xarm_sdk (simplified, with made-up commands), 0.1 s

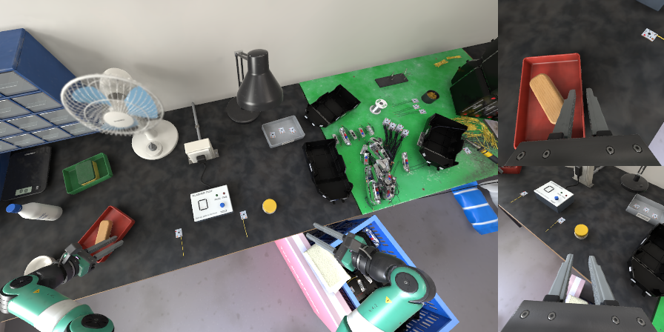R 273 -206 896, 43 51 -75, 77 -64 0, 30. L 242 494 773, 46 -26 -85, -49 -87 0, 20. Base. Head 0 69. Camera 256 0 1511, 36 0 -93, 0 -100 0
right.set_servo_cartesian([272.8, -205.7, 896.3, -179.7, -41.8, 49.8])
right.set_gripper_position(319)
left.set_servo_cartesian([241.9, 494.1, 773.0, -180.0, -32.2, -29.5])
left.set_gripper_position(215)
base.move(0.0, 0.0, 0.0)
head.move(-0.1, 68.8)

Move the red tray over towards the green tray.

left.set_servo_cartesian([241.9, 494.4, 772.2, -180.0, -32.1, -29.5])
left.set_gripper_position(130)
base.move(-0.1, 0.3, 0.0)
